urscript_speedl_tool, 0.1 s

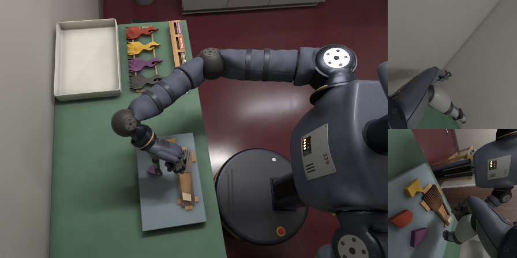R -17 808 164, 7 80 -59, 99 0 12, 32, tips 15 14 125, 15 79 125, 7 43 74, -10 40 66, -22 39 60. L -34 558 -153, -93 19 32, 34 8 94, 96, tips 15 12 123, 21 -106 124, 4 -106 125, -13 -107 122, -28 -104 102. Base. Camera 906, 6 93 35, 100 -7 0

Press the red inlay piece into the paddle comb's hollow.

speedl(in_tool([0.170, -0.109, -0.108, -0.02, 0.04, -0.04]), a=5) # right
rq_move(169) # right
set_thumb([0.000, 0.000, 0.000]) # right
set_index([0.000, 0.000, 0.000]) # right
set_middle([0.000, 0.000, 0.000]) # right
set_ring([0.000, 0.000, 0.000]) # right
set_little([0.000, 0.000, 0.000]) # right
speedl(in_tool([0.000, 0.000, 0.000, 0.00, 0.00, 0.00]), a=5) # left
rq_move(0) # left
set_thumb([0.000, 0.000, 0.000]) # left
set_index([0.000, 0.000, 0.000]) # left
set_middle([0.000, 0.000, 0.000]) # left
set_ring([0.000, 0.000, 0.000]) # left
set_little([0.000, 0.000, 0.000]) # left
set_base([0.000, 0.000, 0.00])
